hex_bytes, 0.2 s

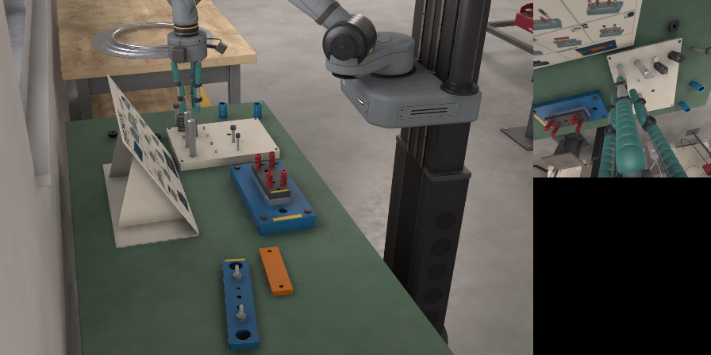R -198 702 1666, 2 100 -1, -73 2 69, 30. Base. Camera 879, 0 48 88, 100 -1 0

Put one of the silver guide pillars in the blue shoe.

7FA832819800800800C48800800800
